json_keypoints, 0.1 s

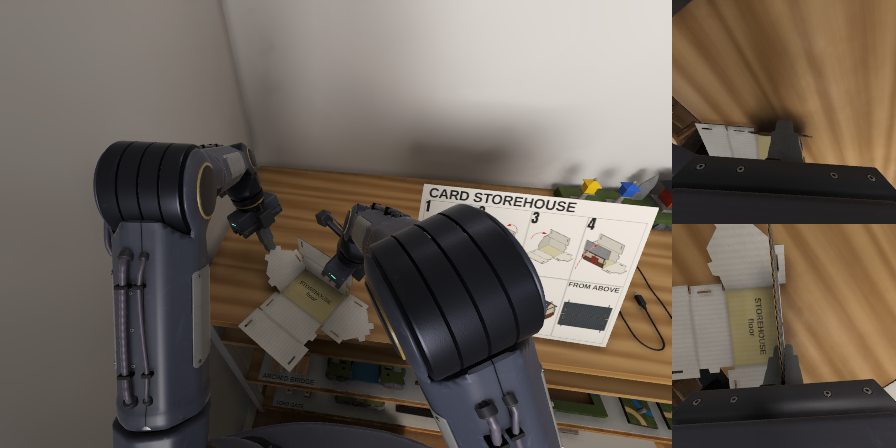R 455 48 61, 18 24 -95, 85 -53 3, 2. L 518 221 74, -13 -21 -97, 85 -53 0, 0. Base. Camera 53 10 653, 69 7 -72, 11 -99 0
{"right": {"points": [432.8, 18.9, 175.7, 445.3, 53.9, 61.1, 463.7, 42.5, 61.6]}, "left": {"points": [533.1, 246.7, 190.4, 526.3, 215.9, 74.2, 509.3, 226.4, 74.1]}, "base": [0.0, 0.0, 0.000]}

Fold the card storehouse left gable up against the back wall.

{"right": {"points": [434.0, 21.0, 174.4, 446.8, 54.5, 59.4, 463.8, 44.0, 60.0]}, "left": {"points": [531.6, 235.9, 191.3, 517.3, 193.8, 79.4, 500.3, 204.3, 79.4]}}
